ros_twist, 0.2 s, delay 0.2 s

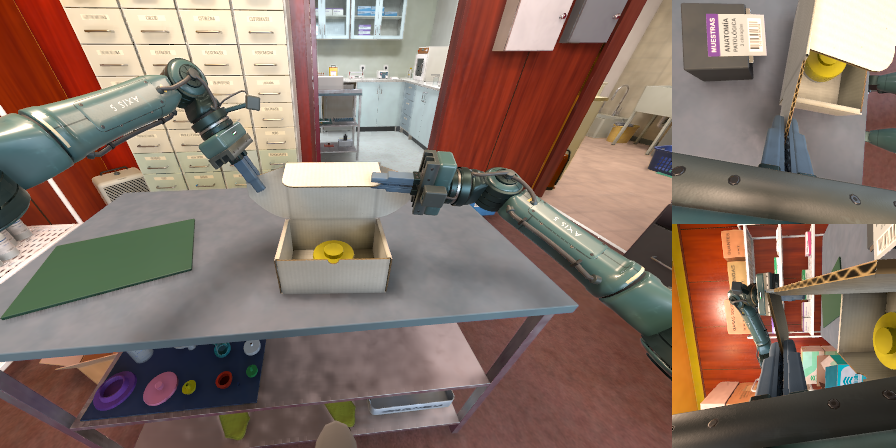R 535 -76 217, 13 99 3, 19 0 -98, 2. L 591 163 182, -1 -47 -89, -100 1 1, 3. Base. Head 0 34. Camera 118 0 406, 83 0 -56, 0 -100 0

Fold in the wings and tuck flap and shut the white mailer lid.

right_twist: {linear: {x: -0.001, y: 0.000, z: -0.002}, angular: {x: 0.00, y: -0.05, z: 0.00}}
right_gripper: {position: 0.005}
left_twist: {linear: {x: 0.000, y: 0.000, z: 0.000}, angular: {x: 0.00, y: 0.00, z: 0.00}}
left_gripper: {position: 0.005}
cmd_vel: {linear: {x: 0.000, y: 0.000}, angular: {z: 0.00}}
head: {pan: 0.00, tilt: 0.00}
